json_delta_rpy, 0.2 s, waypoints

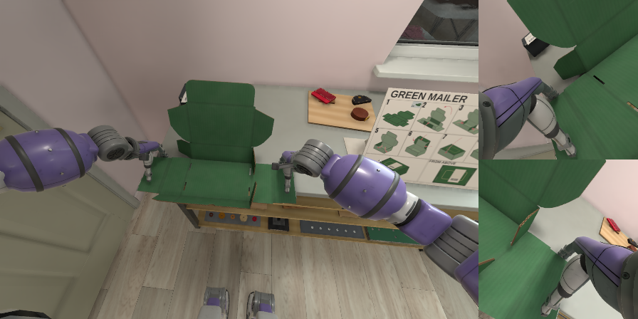R 447 -122 824, -17 0 -99, 98 5 -17, 96, tips 15 -12 123, 24 106 124, 6 107 125, -10 40 66. L 446 338 824, -16 1 -99, -99 6 16, 96, tips 15 12 123, 23 -105 125, 6 -106 125, -10 -40 66. Base. Head 5 55. Camera 118 7 1381, 57 5 -82, 9 -100 0

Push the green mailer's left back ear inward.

{"right": {"position": {"x": -6.8, "y": -0.2, "z": -1.9}, "rotation": {"roll": 0.0, "pitch": 0.6, "yaw": 0.4}, "grip": 0.99, "thumb": {"thumb_x": -0.1, "thumb_y": -0.1, "thumb_z": 0.3}, "index": {"index_x": 0.4, "index_y": 0.3, "index_z": 0.2}, "middle": {"middle_x": 1.0, "middle_y": -3.0, "middle_z": 1.0}, "ring": {"ring_x": 0.0, "ring_y": 0.0, "ring_z": -0.1}}, "left": {"position": {"x": -10.3, "y": 0.0, "z": -1.9}, "rotation": {"roll": -0.1, "pitch": 1.0, "yaw": 0.5}, "thumb": {"thumb_x": 0.4, "thumb_y": -0.7, "thumb_z": 0.4}, "index": {"index_x": -0.1, "index_y": -0.5, "index_z": -0.3}, "middle": {"middle_x": -0.1, "middle_y": 2.1, "middle_z": 0.5}, "ring": {"ring_x": 0.0, "ring_y": 0.0, "ring_z": 0.1}}, "head": {"pan": -0.2, "tilt": 0.0}}
